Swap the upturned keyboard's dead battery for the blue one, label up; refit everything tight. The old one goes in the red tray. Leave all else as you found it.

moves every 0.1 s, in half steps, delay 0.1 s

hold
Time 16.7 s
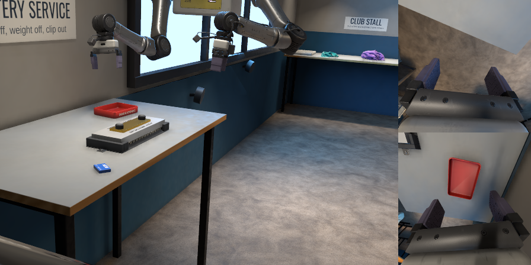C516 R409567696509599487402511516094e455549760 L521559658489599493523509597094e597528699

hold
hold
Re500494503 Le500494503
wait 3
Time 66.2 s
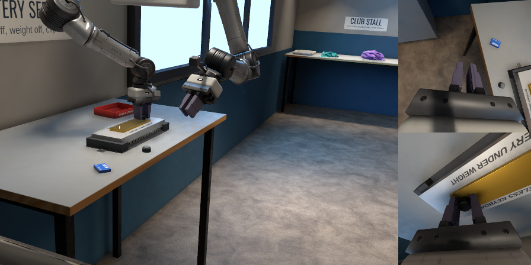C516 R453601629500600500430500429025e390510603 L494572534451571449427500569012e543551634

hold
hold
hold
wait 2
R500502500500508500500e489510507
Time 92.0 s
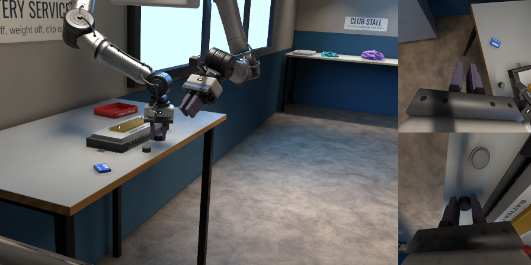C516 R471611593500600500400500498025e403525612 L494572534451571449427500569012e543551634

R498514499
hold
hold
R500502500500500500535
hold
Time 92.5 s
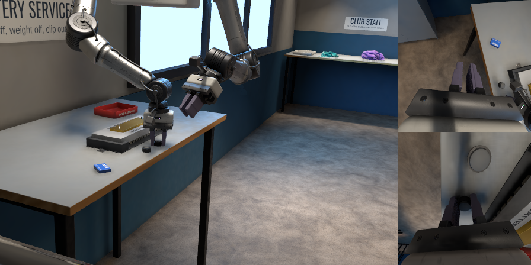C516 R471614593500600500400500501025e404526614 L494572534451571448427500569012e543551634

hold
hold
hold
hold
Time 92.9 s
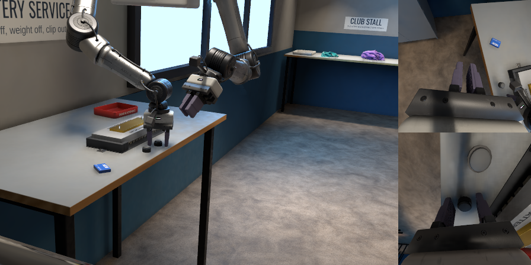C516 R471615593500600500400500501049e404527614 L494572534451571449427500569012e543551634

hold
hold
R500496500
R500484500
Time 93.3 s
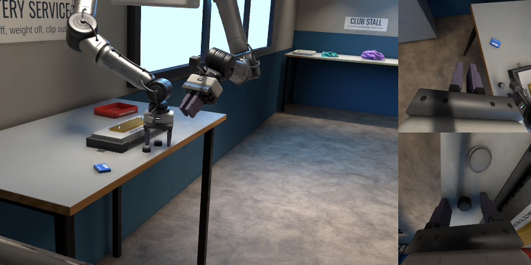C516 R471615593500600500400500501060e404526614 L494572534451571449427500569012e543551634

R500466500
R500442500
R500424500
R500416500
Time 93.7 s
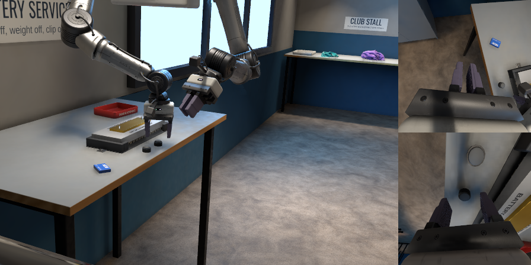C516 R471605593500600500400500501060e401523611 L494572534451571449427500569012e543551634

R500422500e476460472
R500438500
R500460500
R500480500
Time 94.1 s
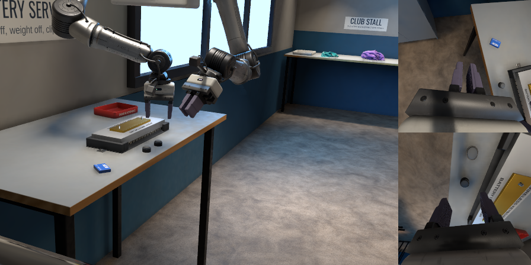C516 R471590593500600500400500501060e396516606 L494572534451571448427500569012e543551634

hold
hold
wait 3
R503500502
R509500505498498496500
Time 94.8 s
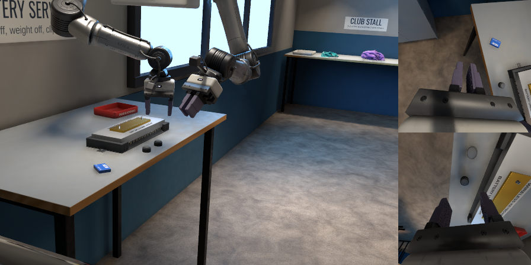C516 R471588593500600500400500501060e395514605 L494572534451571449427500569012e543551634

R518500509498496493500e501516511
R527500514497496490500e502528520
R538500517494494488500e504534524
R544498519492494484500e507540531
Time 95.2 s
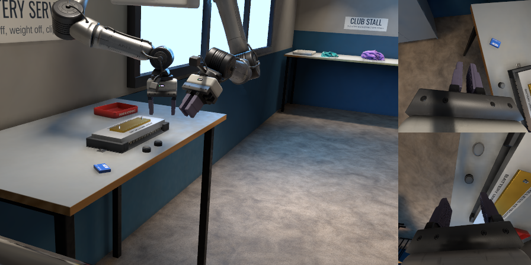C516 R475588595505600499400505499060e396518607 L494572534451571449427500569012e543551634

R551492519490494480500e506546538
R552490518489494479500e508552545
R555486517486496479500e511556551
R555482515483498476500e512558560
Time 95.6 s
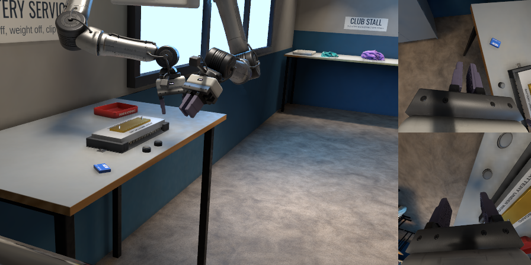C516 R485587599518598492402518493060e397527615 L494573534451571449427500569012e543551634

R550478511481502475500e513560568
R541476506482506478500e514560577
R531474499480510480500e518558585
R518476494478514483500e518554590
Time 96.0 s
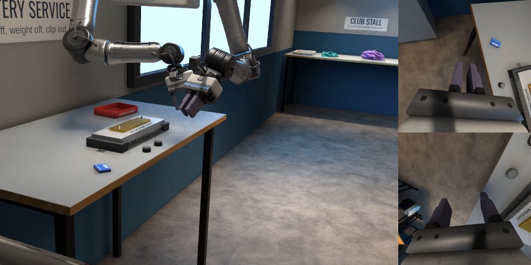C516 R496582601535592480406533491060e400540629 L494572534451571449427500569012e543551634

R503478490477516487500e519550596
R489484489479520491500e521544600
R474490488480524497500e521538603
R457496490480526502500e522530606
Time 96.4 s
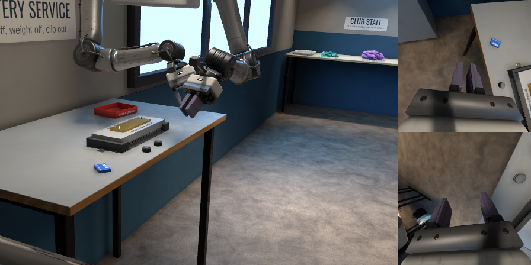C516 R497577599540583461409542496060e405551650 L494572534451571449427500569012e543551634

R442504493482528506500e522524606
R431510497486528512500e522516606
R424516507488528516500e523510601
R418520515491528521500e521504597
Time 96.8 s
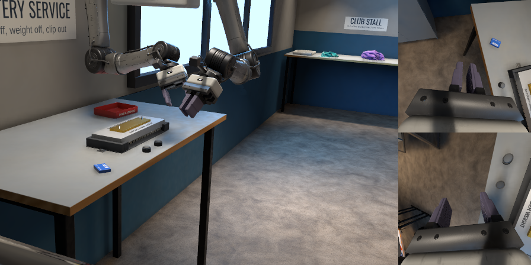C516 R485578597527579444408538510060e409556672 L494573534451571449427500569012e543551634

R414522522494526524500e520498592
R415522528496522525500e519492586
R420520531499520524500e515490578
R426518534500518523500e514488569
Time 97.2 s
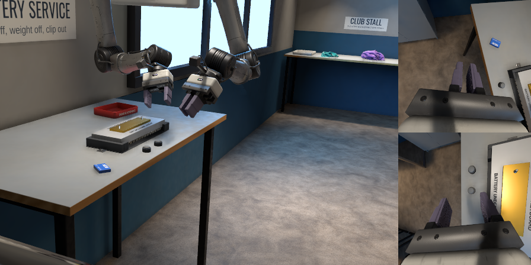C516 R467582602502578438406523525060e413556692 L494572534451571449427500569012e543551634

R433516534500514523500e513486561
R443514531501512521500e512488550
R454510527504510518500e509490540
R466506521503506512500e506490528
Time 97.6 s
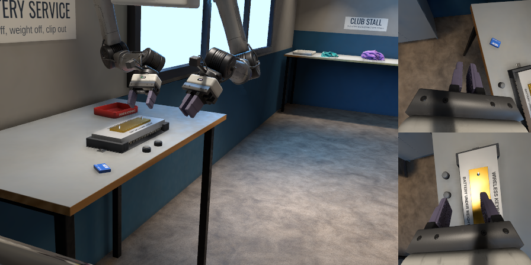C516 R452586609482577439407507536060e416553706 L494573534451571449427500569012e543551634

R476504514501504508500e504492521
R488502509501502506500
hold
hold
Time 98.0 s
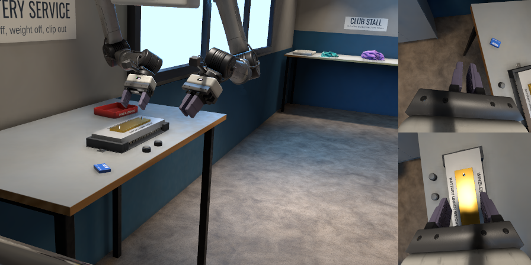C516 R446587613475577441408500539060e417552711 L494573534451571449427500569012e543551634

hold
R498512499
R498524499
R498526499
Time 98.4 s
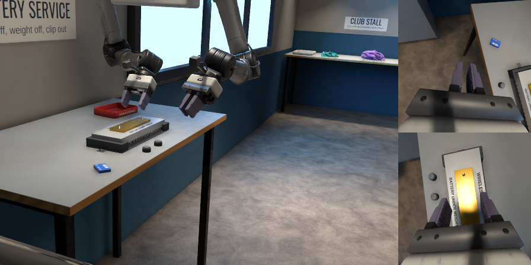C516 R446588613475577441408500539060e417552710 L494572534451571449427500569012e543551634

R500522500498502499500
R500514500
R500506500500500500500
hold
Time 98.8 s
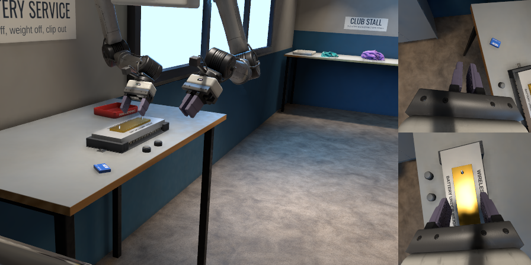C516 R446593613474576441408500540060e416552710 L494572534451571449427500569012e543551634

hold
hold
R498510493500500500510
R494522485
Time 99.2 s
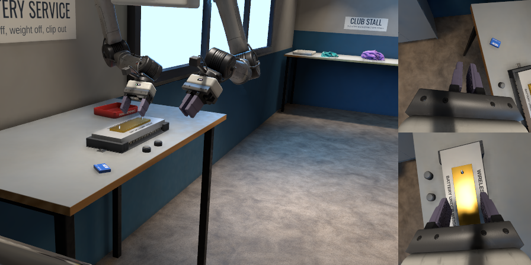C516 R446593612474576441408500540060e416552710 L494572534451571449427500569012e543551634

R492528481
R492528484500498500500
R496526492
R498522499
